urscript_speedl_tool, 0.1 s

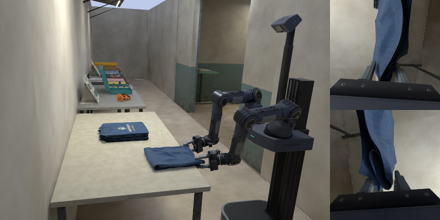R 166 694 1640, -89 17 -43, -17 -98 -4, 50. L 217 695 1430, -98 17 -3, 17 98 4, 48. Base. Camera 706, 1 26 97, 100 -4 0

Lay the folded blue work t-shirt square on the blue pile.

speedl(in_tool([0.001, 0.016, -0.017, 0.00, 0.00, 0.00]), a=5) # right
rq_move(156) # right
speedl(in_tool([0.003, -0.018, -0.017, 0.00, 0.00, 0.00]), a=5) # left
rq_move(157) # left
set_base([0.000, 0.000, 0.00])
